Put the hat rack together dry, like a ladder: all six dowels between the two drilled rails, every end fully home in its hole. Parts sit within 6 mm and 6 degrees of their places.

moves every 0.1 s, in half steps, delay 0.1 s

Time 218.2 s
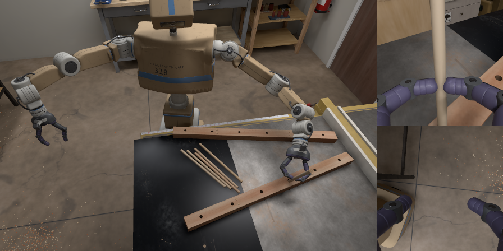C549 R344711414514596474403509478066t500459646i500541647e358653480 L602721368470535411405500532004t500511628i500490629e606690483

L505496523467500512500
L504496521472500511500
L505498518477500508500
L504498517482500505500
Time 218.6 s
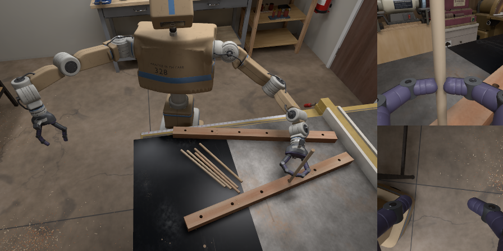C549 R344711414514596474403509478066t500459646i500541647e358653480 L604720372468512406405500532004t500511628i500490629e605699490

L503500512488498503500
L501500509
L499500506498500501500
hold
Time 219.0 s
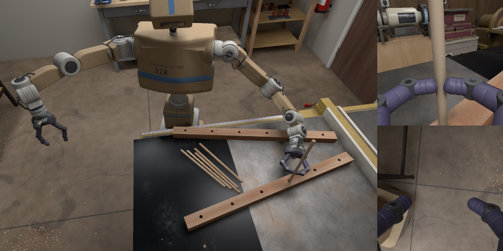C549 R344711414514596474403509478066t500459646i500541647e358653480 L605720374468502405405501532004t500511629i500490629e603702492

L499500503
hold
hold
L499504506504500500500
L500506507508500497500
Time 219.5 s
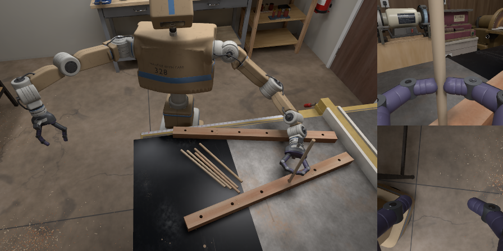C549 R344711414514596474403509478066t500459646i500541647e358653480 L605720374468501405405501532004t500511629i500490629e603702492

L501512509508500497500
L500516507506500498500
L500524507
L499530506506500501500
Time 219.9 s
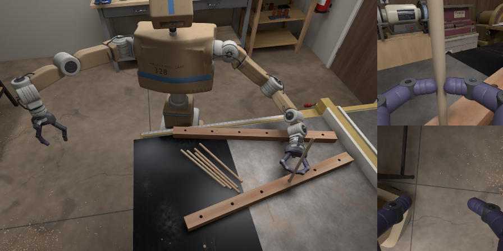C549 R344711414514596474403509478066t500459646i500541647e358653480 L605720374468505405405501532004t500511629i500490630e604701493

L499536506
L500542504
L500544504
L499544506
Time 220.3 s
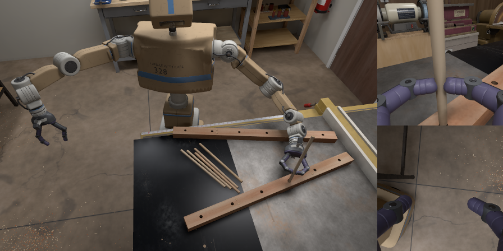C549 R344711414514596474403509478066t500459646i500541647e358653480 L605722375468505405405501532005t500511629i500490630e603702492

L499540506
L499538506
hold
hold
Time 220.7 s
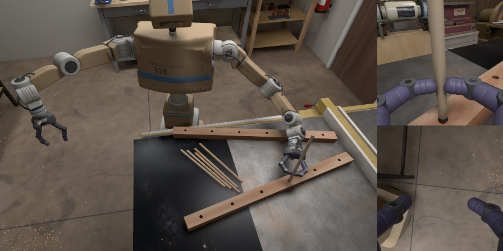C549 R344711414514596474403509478066t500459646i500541647e358653480 L605725375468505405405501532005t500511629i500490630e602703491

hold
L499518506
L499510506
L499502506
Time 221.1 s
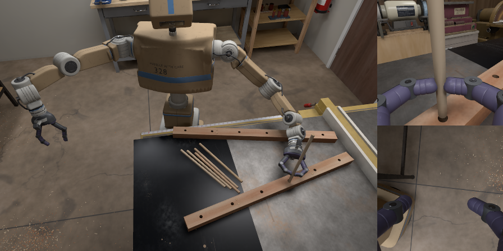C549 R344711414514596474403509478066t500459646i500541647e358653480 L605725375469506405405501532005t500511629i500490630e602703491

L499496506
L499494506
hold
hold
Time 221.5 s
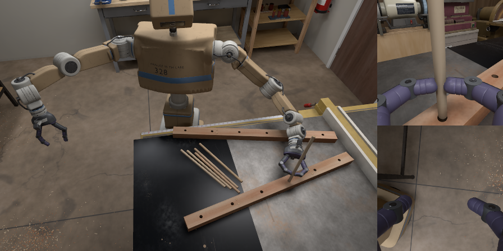C549 R345711414514596475403509478066t500459646i500541647e358653480 L605725375468507405405500532005t500511629i500490630e603702493

hold
hold
hold
L499494503
hold
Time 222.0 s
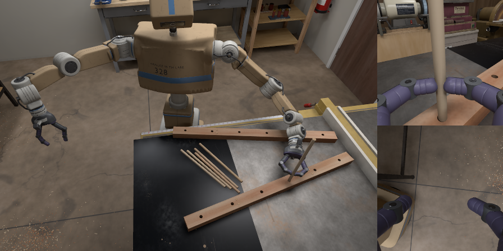C549 R344710414514596474403509478066t500459646i500541647e358653480 L605725375468507405405500532004t500511629i500490630e603702493

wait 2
L499494503
L499492503499502498500
L498490501
L498490501
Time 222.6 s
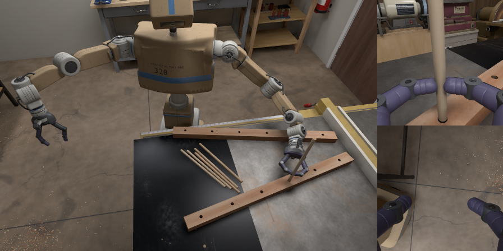C549 R344711414514596474403509478066t500459646i500541647e358653480 L605724375468507406405500532004t500511629i500490630e604702493

hold
hold
hold
L499490503
L499484503
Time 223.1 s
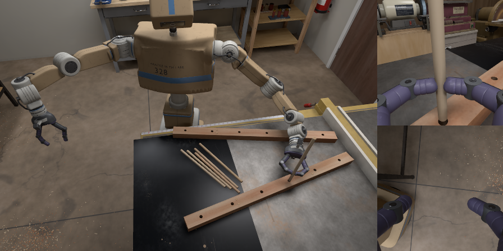C549 R345711414514596474403509478066t500459646i500541647e358653480 L605723375468507406405501533004t500511629i500490630e604702492

L498476504
L498472504e510486505
L498472504
L499480503
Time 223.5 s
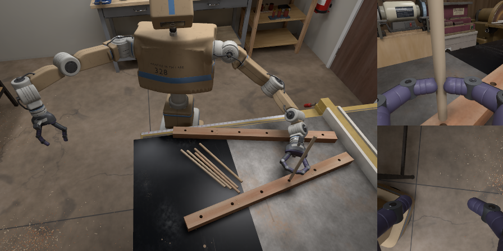C549 R345711414514596474403509478066t500459646i500541647e358653480 L605719375468507406405501532004t500511629i500490630e605700494

L499488503
hold
hold
L496496500506500498500
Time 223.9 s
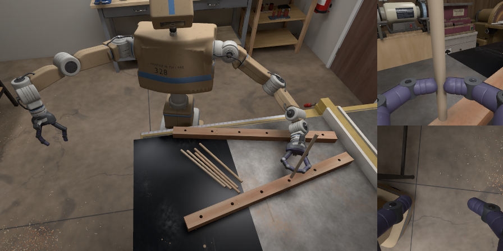C549 R344711414514596474403509478066t500459646i500541647e358653480 L605717375468507406405501533004t500511629i500490630e606699494

L491494497511500495500
L486492493521500491500
L481494489530500491500
L479490485536498489500
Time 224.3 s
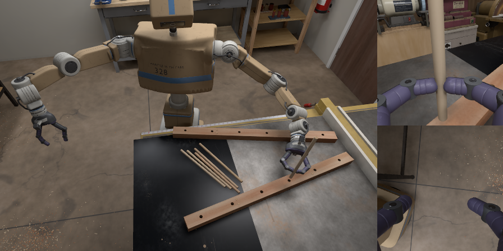C549 R345711414514596474403509478066t500459646i500541647e358653480 L603717374468516407405501533004t500511629i500490630e608696493

L476490482539498487500
L478492484537500488500
L480492487535500487500
L485492491527500490500
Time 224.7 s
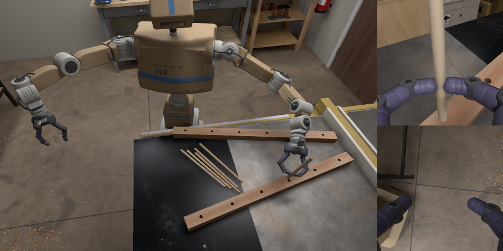C549 R344711414514596474403509478066t500459646i500541647e358653480 L599717370471541414405500532004t500511629i500490630e608687485

L488492496517500494500
L493494500508500497500
hold
hold
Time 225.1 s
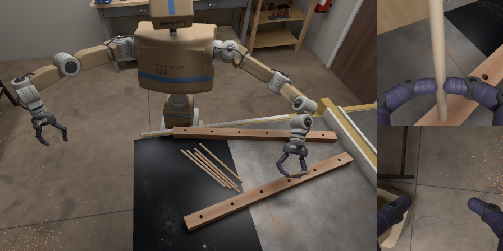C549 R344711413514596474403509478066t500459646i500541647e358653480 L597717368474554420405501532004t500511629i500490630e605683478

hold
hold
L507502500508500497500
L515506497514500496500
L519510497520500494500
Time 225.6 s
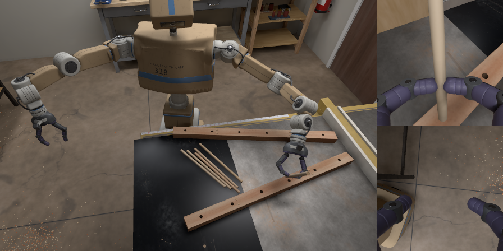C549 R344711414514596474403509478066t500459646i500541647e358653480 L598717368474556422405501532004t500511629i500490630e604682476

L519512497525500494500
L514510500520500494500
L508508505511500495500
L503510505
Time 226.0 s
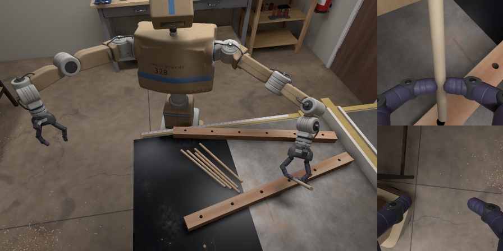C549 R344711413514596474403509478066t500459646i500541647e358653480 L601720366475567430405499533004t500511629i500490630e597672465

L498510504502498499500
L496508500
L496508500
L497504502
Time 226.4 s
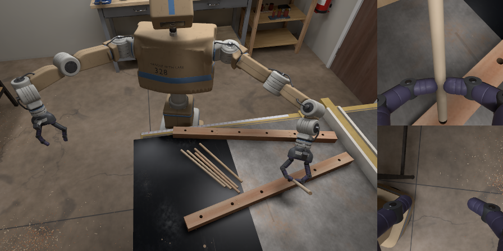C549 R344711414514596474403509478066t500459646i500541647e358653480 L602723366477570432405500532004t500511629i500490630e595670462

L499504506
hold
hold
hold
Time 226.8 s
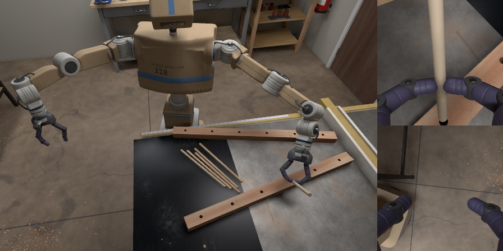C549 R344711414514596474403509478066t500459646i500541647e358653480 L602725366477570432405500532004t500511629i500490630e593670462

hold
L495500508
L495500510
hold
L495498508
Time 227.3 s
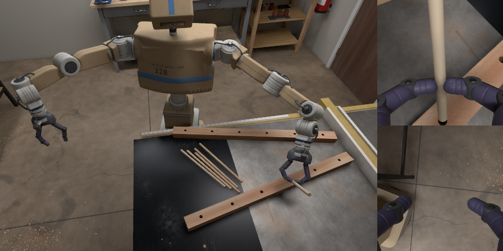C549 R344711414514596474403509478066t500459646i500541647e358653480 L602725366477570432405500532004t500511629i500490630e595672463

hold
hold
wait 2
L497496507
L495496508
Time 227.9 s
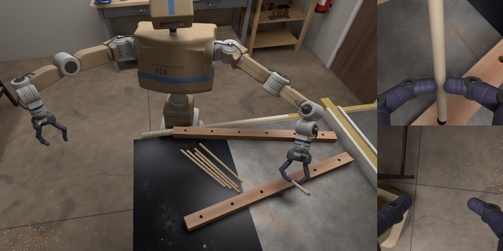C549 R344711414514596474403509478066t500459646i500541647e358653480 L602725366477570432405500532004t500511629i500490630e595672463

hold
hold
hold
L499500506
L500502504497502499500
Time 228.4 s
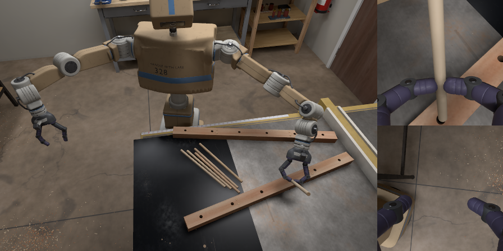C549 R344711414514596474403509478066t500459646i500541647e358653480 L602725367477570432405500532004t500511629i500490630e596673464

L500502504
L499498506500500500500
hold
hold
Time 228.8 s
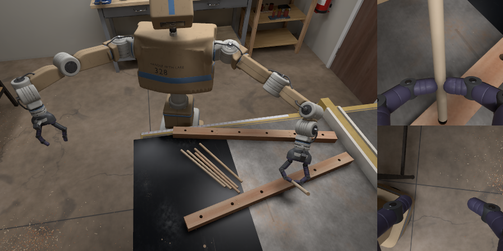C549 R344711414514596474403509478066t500459646i500541647e358653480 L602726367477569432405500533004t500511629i500490630e596673464

L496500505
L496502505500498500500
hold
hold
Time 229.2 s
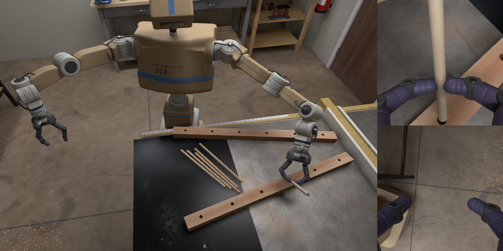C549 R344711414514596474403509478066t500459646i500541647e358653480 L602726367477569432405500532004t500511629i500490630e596674464

L499496506
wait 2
L497500507
L498502508500502500500
hold
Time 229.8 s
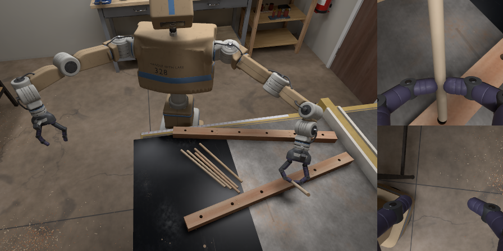C549 R344711414514596474403509478066t500459646i500541647e358653480 L602727367477569432405500532004t500511629i500490630e596674464

hold
hold
L497492507
L497486507
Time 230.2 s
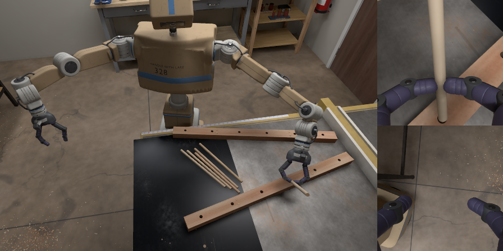C549 R344711414514596474403509478066t500459646i500541647e358653480 L602727367477570432405500533004t500511629i500490630e595674464

L497480507
L496476505
L498478504
L498484504
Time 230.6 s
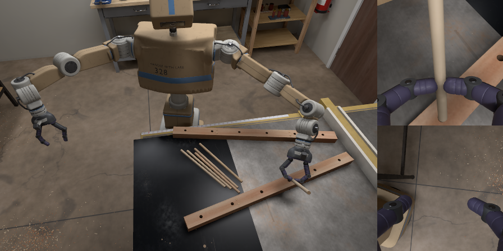C549 R344711414514596474403509478066t500459646i500541647e358653480 L602724367477569432405500533004t500511629i500490630e596673464

L496490505
hold
hold
hold
L493494507497500502500
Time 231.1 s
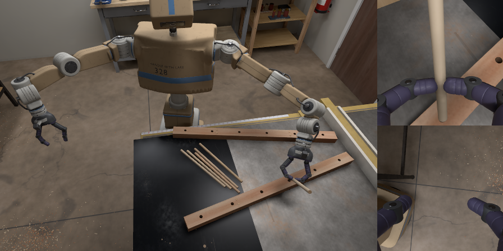C549 R344711414514596474403509478066t500459646i500541647e358653480 L602722367477570432405500533004t500511629i500490630e596672464

L487488509494500502500
L482482509492500503500
L479476511489498505500
L480480510489498505500
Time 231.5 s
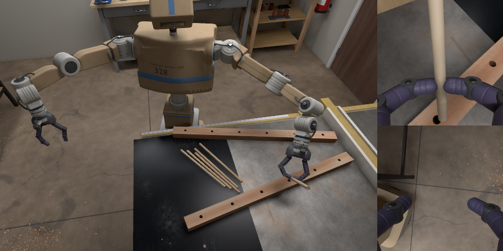C549 R344711414514596474403509478066t500459646i500541647e358653480 L600720368476566429405500532004t500511629i500490630e599675468

L484484508492500503500
L491490504
hold
hold
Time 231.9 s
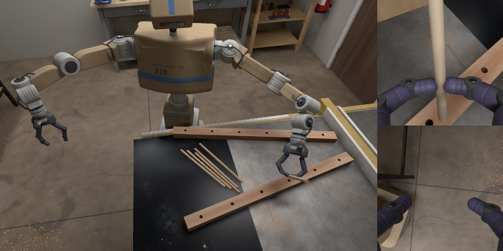C549 R344711414514596474403509478066t500459646i500541647e358653480 L597718368475563426405500532004t500511629i500490630e603679473

hold
L499496506
L500498504
L506502501502500499500
L512504500505500497500
L518508498508500497500
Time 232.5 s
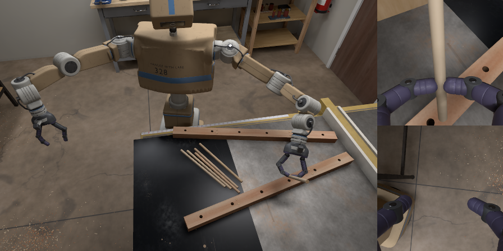C549 R344711414514596474403509478066t500459646i500541647e358653480 L598718368476564427405500532004t500511629i500490630e602679472

L521510499508500497500
L516510499508500497500
L508510502
L502510503
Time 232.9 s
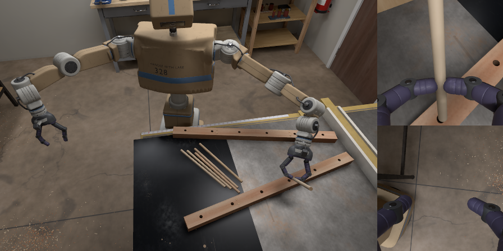C549 R344711414514596474403509478066t500459646i500541647e358653480 L602721367476568431405500532004t500511629i500490630e598674467

L499512503
L497510499
L496506498
L497504502
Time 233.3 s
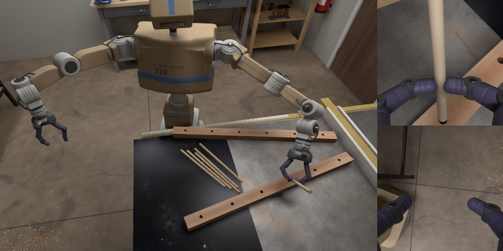C549 R344711414514596474403509478066t500459646i500541647e358653480 L602724366476568431405500532004t500511629i500490630e596673465

L497504507
hold
hold
hold
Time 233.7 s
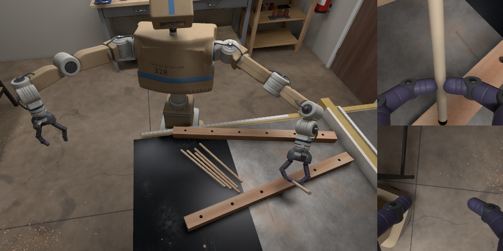C549 R344711414514596474403509478066t500459646i500541647e358653480 L602725366477568431405500532004t500511629i500490630e596674464

L496500505
L496502505
L497500507
hold
hold
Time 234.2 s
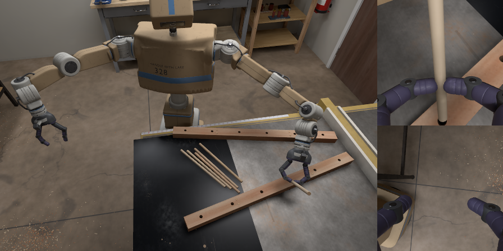C549 R344711414514596474403509478066t500459646i500541647e358653480 L602726366477568431405500532004t500511629i500490630e596674465

L496496505502502499500
hold
L496496505500500500500
hold
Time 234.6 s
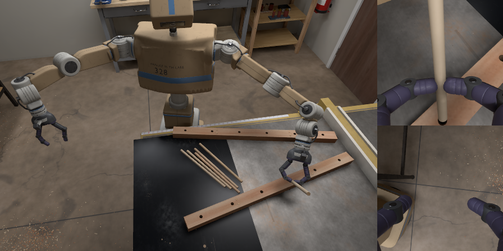C549 R344711414514596474403509478066t500459646i500541647e358653480 L602726367476569432405500533004t500511629i500490630e595673463

hold
L500500507
L500502507499498498500
hold
